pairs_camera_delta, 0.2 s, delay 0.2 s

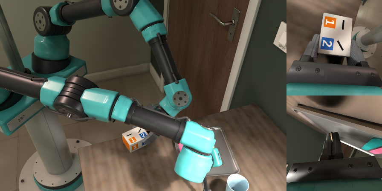R 228 205 873, 50 10 86, -83 33 45, 1. L -4 140 950, -70 71 8, -51 -58 64, 60. Camera 773, -1 -74 -67

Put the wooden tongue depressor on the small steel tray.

R: position x=+0 y=-1 z=+1 grip=+15 | L: position x=+0 y=+0 z=+0 grip=-10
